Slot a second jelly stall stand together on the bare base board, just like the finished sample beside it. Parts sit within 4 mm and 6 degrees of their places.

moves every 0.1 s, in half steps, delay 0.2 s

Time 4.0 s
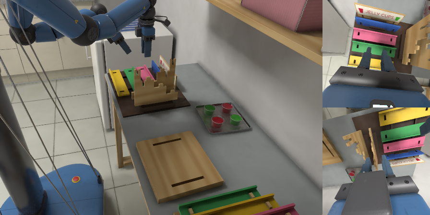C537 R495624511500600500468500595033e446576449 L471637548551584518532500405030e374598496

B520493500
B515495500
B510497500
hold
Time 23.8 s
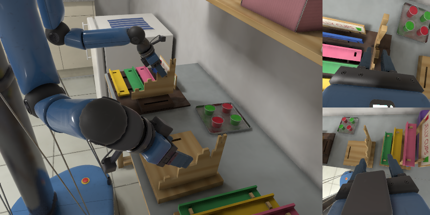C537 R516609351560570540556500417065e432598383 L512650514552584518532500405030e401600504

hold
hold
L500500500500500500470
hold
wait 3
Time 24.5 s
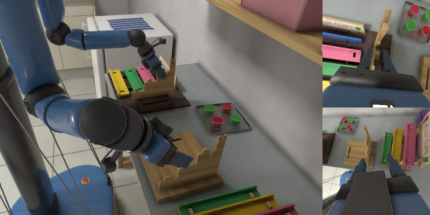C537 R516609351560570540556500417065e432598383 L512651514552584518532500405030e402600504

hold
hold
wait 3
L498486500
L500472500
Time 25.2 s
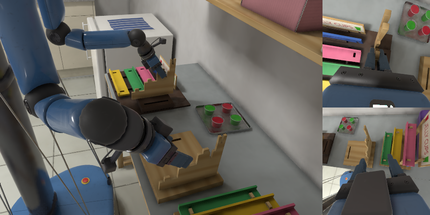C537 R516609351560570540556500417065e432598383 L512651514552584518532500405013e402600504

L501460492
L504452481
L510456459
L516470436
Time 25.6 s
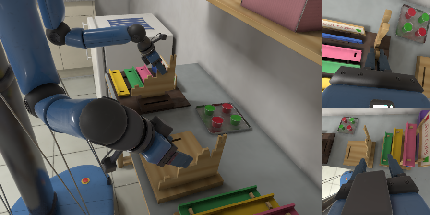C537 R516609352560570540556500417065e432598383 L512643512552584518532500405013e402600504

R500500500 L520488420500500502500
L521504409
L522510405
L520510403
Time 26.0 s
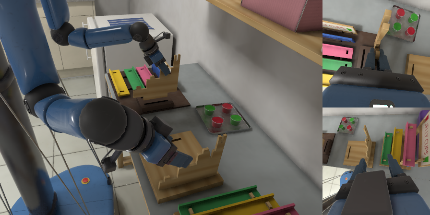C537 R516609351560570540556500417065e431598383 L517640493551584518533501405013e409600502

L518508404
L516506404
L516504402
L516502402
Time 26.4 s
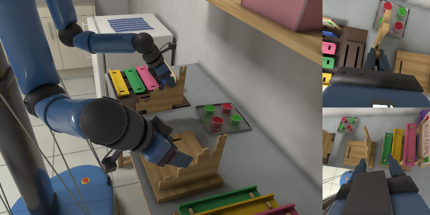C537 R516609352560570540556500417065e432598383 L522642471551584518533501405013e418598496

L516500404
L516496404
L517496408
L516498416498500498500
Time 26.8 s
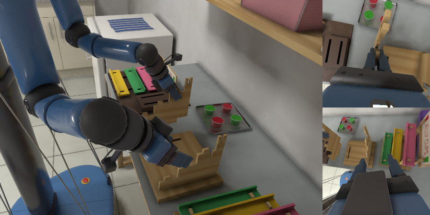C537 R516609351560570540556500417065e431598383 L525643452551584518533501405013e428594485

L511506435
L506512457500500500500
L502514480
L499510494
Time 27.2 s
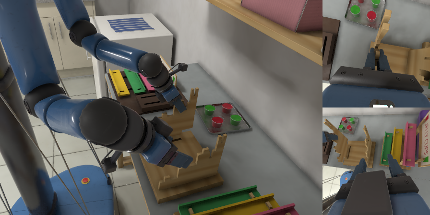C537 R516609351560570540556500417065e431598383 L528644437552584518533500406013e435589476

L500506502
L500500502
hold
hold
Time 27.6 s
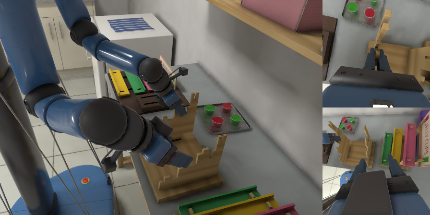C537 R516609352560570540556500417065e431598383 L528646436552584518533500406013e436588476

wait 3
L498502500
L498504500498500500500
L500508500
L500510500
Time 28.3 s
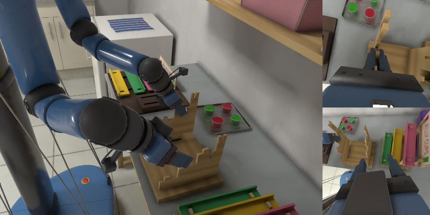C537 R516609351560570540556500417065e432598383 L528646436552584518533500406013e436588476

L498510500
L498508498
L500508500
L500510500
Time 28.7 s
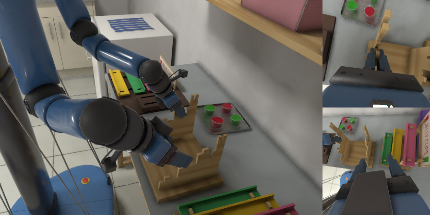C537 R516609351560570540556500417065e432598383 L528648436552584517533499406013e436588476

L500510500
L500510500
L500512500
L500512500
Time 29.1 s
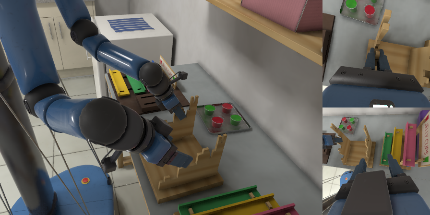C537 R516609352560570540556500417065e432598383 L528650436551584517533499406013e436588475

L500510500
L500510500
L498510500
L498510500
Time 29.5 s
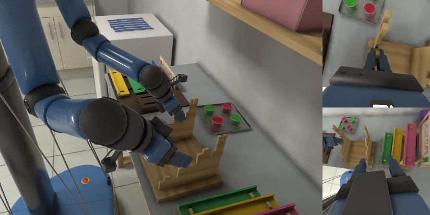C537 R516609352560570540556500417065e431598383 L528653436551584517533500406013e437588475

L500510500
hold
hold
L502500500
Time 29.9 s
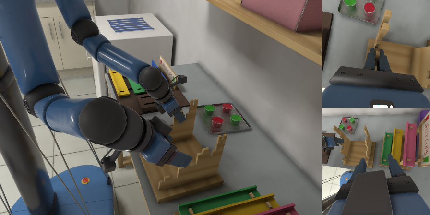C537 R515609352560569540556500417065e431598383 L528653436552584517533499406013e437587475

L500500500
hold
hold
hold
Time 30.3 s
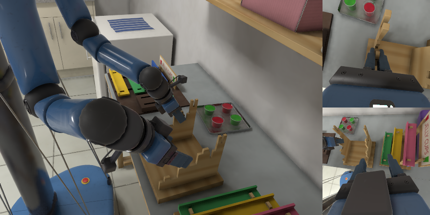C537 R516609351560570540556500417065e431598383 L528653436552584518533500406013e437588475

hold
L500500500500500500518
hold
hold
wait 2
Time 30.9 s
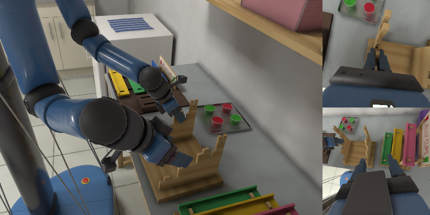C537 R516609351560570540556500417065e432598383 L528653436552584518533500406013e437588475

hold
hold
hold
hold
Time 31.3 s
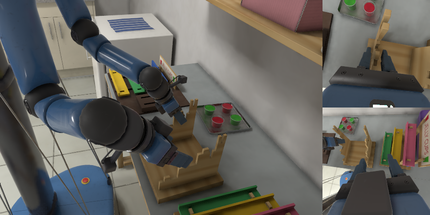C537 R516609351560570540556500417065e431598383 L528653436552584517533500406031e437588475

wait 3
L494484501
L490468499
L484454502500498500500
L479446508500494502500
L473454527498488504500
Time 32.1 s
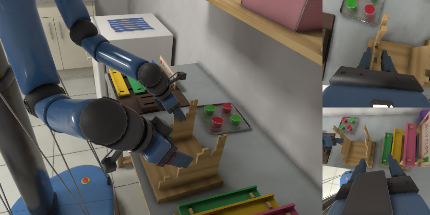C537 R516609351560570540556500417065e432598383 L526647436552584518533499406031e434589476

L469470549498480504503
L467496572501472506500
L467516586501466506507
L465526592501464506500
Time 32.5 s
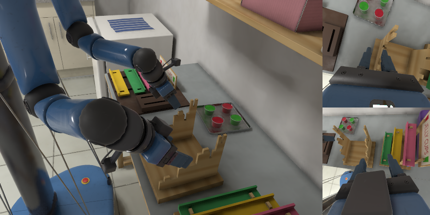C537 R516609351560569540556500417065e431598383 L519641446546586524547500411031e430593481

L465530594501464506511
L465530594503464506500
L461528594503464506505
L459526593502464504500
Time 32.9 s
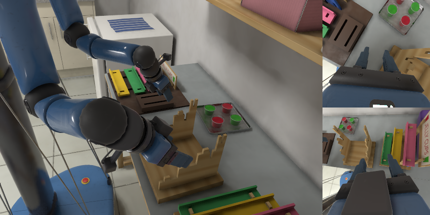C537 R516609352560570540556500417065e432598383 L511647467533587535569503428042e424596489

L459522593504464502506
L459520593506464501500
L459520593506464501506
L457520593506464501500
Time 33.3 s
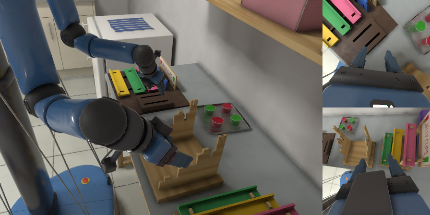C537 R516609352560570540556500417065e432598383 L501653490519587546588506453059e418598496

L459518593508466499504
L459518593510464499500
L457518593510464499503
L457516593510464497500
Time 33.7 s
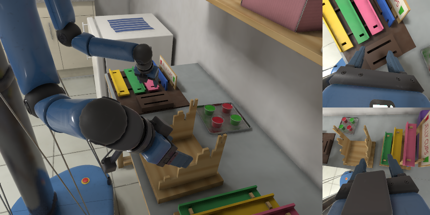C537 R516609352560570540556500417065e432598383 L493657509507584553597508476063e413600500

L457514593512464497503
L459510593514462497500
L459510591516462494500
L460512584514464495500
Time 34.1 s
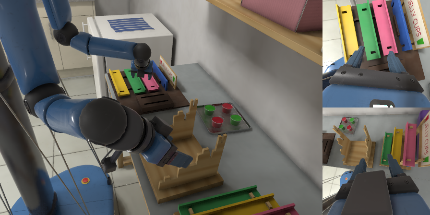C537 R516609352560570540556500417065e431598383 L482660532490579561599506509069e409600503

L464514578514468495500
L472518563512478497500
L480522544508486497500
L491518525504492498500
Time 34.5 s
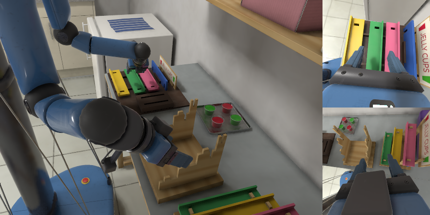C537 R516609352560570540556500417065e431598383 L475664547480574564596501529069e409600505

L497514510
L500508504
hold
hold
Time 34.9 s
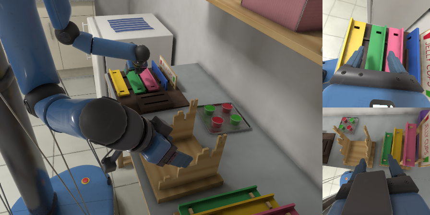C537 R516609352560570540556500417065e431598383 L473667550478573564595500532069e410600505

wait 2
L496510502
L495522507
L497528510
L497530510
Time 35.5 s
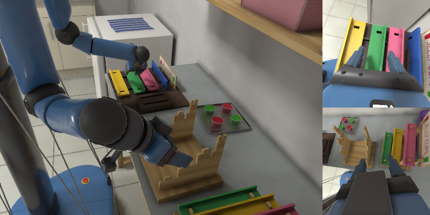C537 R516609351560570540556500417065e431598383 L473669551478573564595500532069e410600505

L497528510
L497524508
L497520506
L497516506
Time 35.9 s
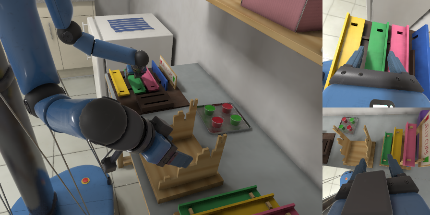C537 R516609352560570540556500417065e431598383 L472676553478573564595500532069e413600506

L497516506
L499516506
L498512504
L500508504
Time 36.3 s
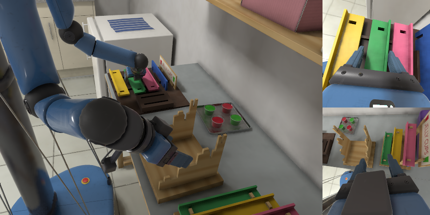C537 R516609351560570540556500417065e431598383 L471680555478573564595500532069e414599506

L500504502
hold
L498500500500500500480
hold
hold
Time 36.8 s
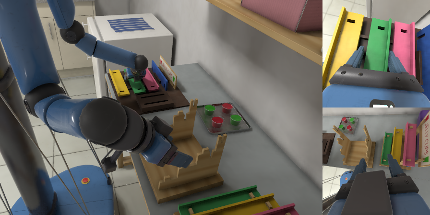C537 R516609352560570540556500417065e432598383 L471681555478573564595500532069e415599506

hold
hold
hold
hold
hold
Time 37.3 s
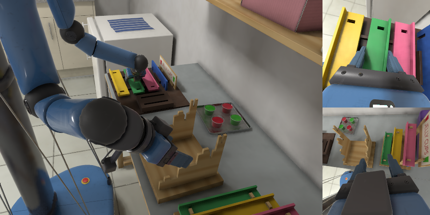C537 R516609351560570540556500417065e431598383 L471681555478573564595500532059e415599506

L502486498500498500500
L503470494500496498500
L506454481497490492500
L510442465495482486500
L516444444492472479500
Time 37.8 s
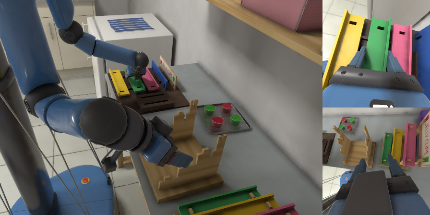C537 R516609352560570540556500417065e432598383 L472675553478575563593498536059e412600506

L523452429491462473500
L530462417489456469500
L533468408486452465500
L532472402484448463500
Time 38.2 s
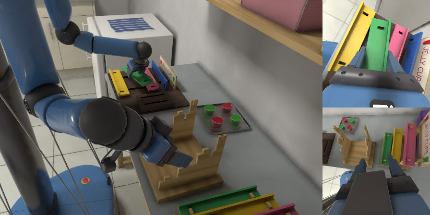C537 R516609351560570540556500417065e431598383 L477664538478583552578483560059e411600505

L530476400484446465500
L526478397483444468500
L521480395481442470500
L517482394481440472500
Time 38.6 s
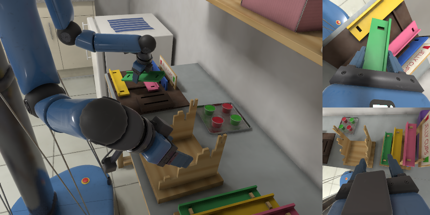C537 R516609352560570540556500417065e432598383 L484658516485593534542475587059e413600503

L513484392479440476500
L509484391478440480500
L507486391476438482500
L505488389474438485500
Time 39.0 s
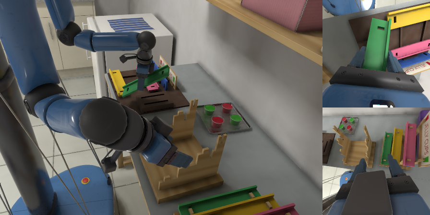C537 R516609352560570540556500417065e431598383 L487654493492599514495485599059e413600501

L503490389474438487500
L503492389473438491500
L505494389471438495500
L507494391470438499500
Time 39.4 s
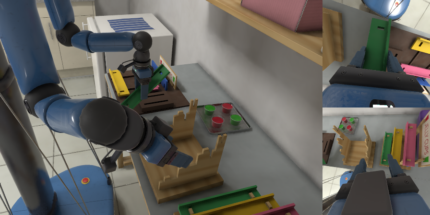C537 R516609352560570540556500417065e432598383 L488652465501600491445508583059e413600500

L509496391468438501500
L515498390466440505500
L519498390465442508500
L525498393465444512500
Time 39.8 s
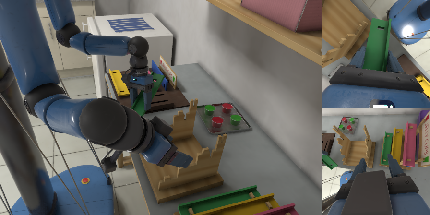C537 R516609352560570540556500417065e432598383 L490651444507596472417521551059e415599497

L531500394465446514500
L538502398465448516500
L542504401468452517500
L543508407468456517500
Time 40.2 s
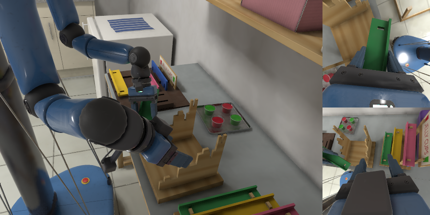C537 R516609351560570540556500417065e431598383 L498652418514586451402517503059e421597491

L542514415469458515500
L535526430473464513500
L527534445479472510500
L519538466487482507500
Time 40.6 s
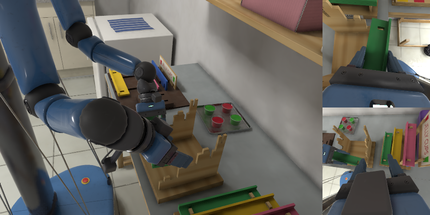C537 R516609351560570540556500417065e431598383 L505655402520577439403505475059e430593483

L512536483494490503500
L505528493498496500500
L500516498
L500506502
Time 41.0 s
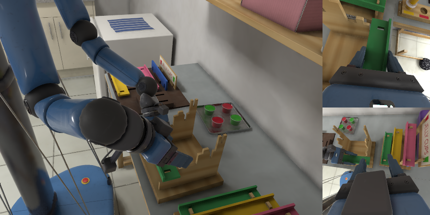C537 R516609351560570540556500417065e431598383 L508663397523573436406500466059e435590478

hold
hold
L500500500
hold
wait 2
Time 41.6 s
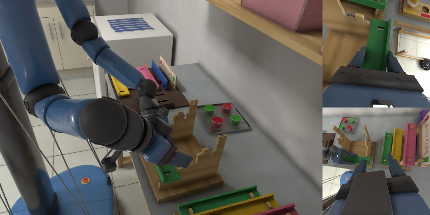C537 R516609351560570540556500417065e431598383 L508664397523573436406500466059e435589478

L498500498
L498502498500498500500
L498506498
L498508498
L500508498500500498500
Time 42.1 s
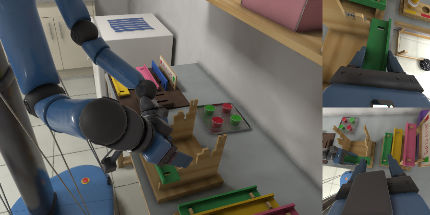C537 R516609351560570540556500417065e432598383 L508665396524573436406500465059e436589478

L500510500
L498510500
L498510502
L500510500
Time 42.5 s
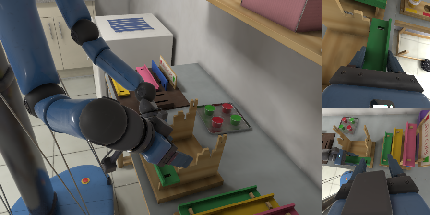C537 R516609351560570540556500417065e432598383 L508667396524573436406501465059e436589477

L500510502
L500510502
L498510502
L498510500
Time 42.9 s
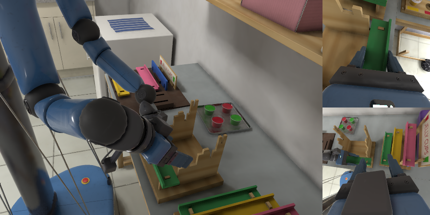C537 R516609351560570540556500417065e431598383 L508669396524573436406501465059e438588476

L498512502
L498512502
hold
hold
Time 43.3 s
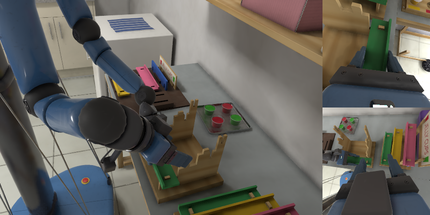C537 R515608352560569540556500417065e431598383 L508670396525573436406502465059e439587475

hold
L498508500500500504510
hold
L498506500500500502500
L498504500
L498502500
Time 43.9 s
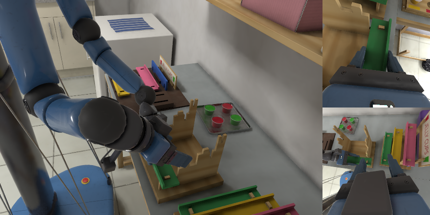C537 R515609352560569540556500417065e431598383 L508670396525573436406502465059e438587475

hold
hold
hold
hold
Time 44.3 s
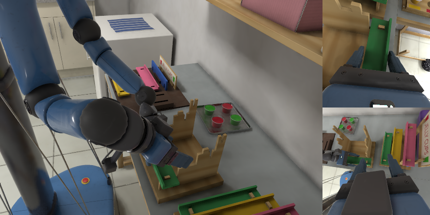C537 R516609351560570540556500417065e432598383 L508670396524573437406501465069e438587475

L499484506
L495468513
L488452523
L481442534
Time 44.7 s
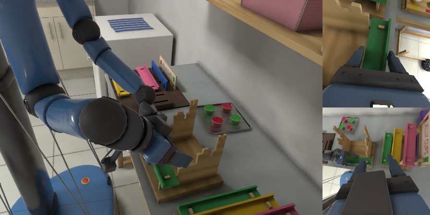C537 R516609351560570540556500417065e432598383 L508668397524573437406501465069e435590478

L473442551502500500500
L464450564
L455464575502500498500
L452476583
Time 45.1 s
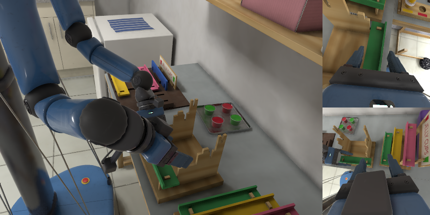C537 R516609351560570540556500417065e432598383 L503656407524574437406502465069e422597489

L451486587502502500500
L451492591504502500500
L455498595
L462502598502500500500
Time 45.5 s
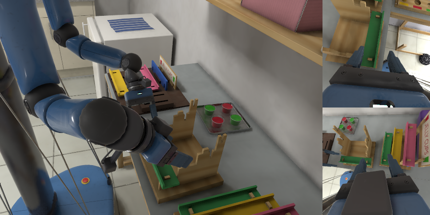C537 R516609352560569540556500417065e432598383 L490651428525575439406503466069e406600501

L468504600504500500500
L472508599
L474512601502502500500
L478512603
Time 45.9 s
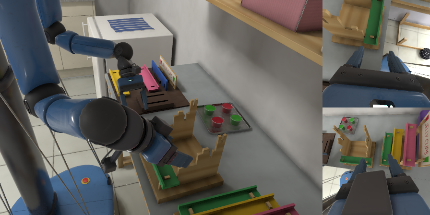C537 R516609352560569540556500417065e432598383 L483651447525576440406504466069e391600507

L480512603502500500500
L480514603
L481516605
L481516605502500502500
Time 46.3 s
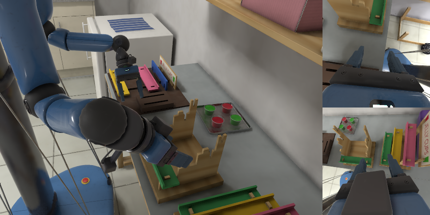C537 R516609352560570540556500417065e431598383 L478653470525577441406505466069e384599503

L482516602
L482516602502502502500
L478516603
L474516603500500502500
